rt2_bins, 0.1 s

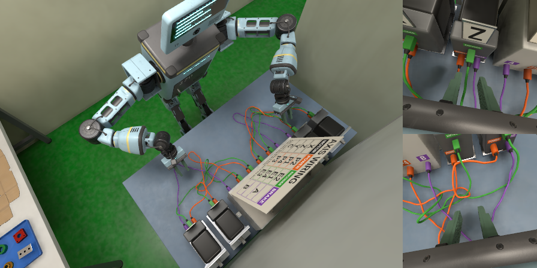R 469 -371 134, 57 0 -82, 0 -100 0, 31. L 615 230 133, 54 1 -84, -1 -100 -2, 31. Base. Camera 808 -450 1198, -37 23 -90, 65 76 -7

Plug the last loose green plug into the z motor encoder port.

0 128 128 128 128 128 128 184 109 125 128 127 126 128 184 128 128 128
